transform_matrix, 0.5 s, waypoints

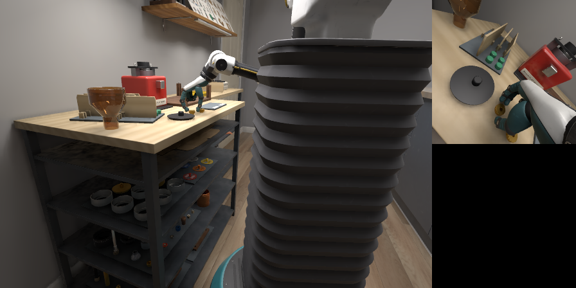R 378 -314 864, 0 -1 -100, 100 -9 1, 33, tips 15 23 125, 24 71 125, 7 70 126, -10 40 67, -21 39 60. Base. Camera 256 624 1025, 2 -95 -32, -100 -3 2
matrix: 0.093 0.996 0.005 0.378 0.996 -0.093 -0.006 -0.314 -0.005 0.005 -1.000 0.864; gripper: 0.033; thumb: 0.015 0.023 0.125; index: 0.024 0.071 0.125; middle: 0.007 0.070 0.126; ring: -0.010 0.040 0.067; little: -0.021 0.039 0.060
base: 0.000 0.000 0.000

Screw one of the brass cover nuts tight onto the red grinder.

matrix: 0.093 0.996 -0.006 0.378 0.996 -0.093 -0.003 -0.314 -0.003 -0.006 -1.000 0.856; gripper: 0.020; thumb: 0.015 0.029 0.125; index: 0.024 0.061 0.125; middle: 0.007 0.064 0.126; little: -0.021 0.039 0.059
base: 0.000 0.000 -0.001
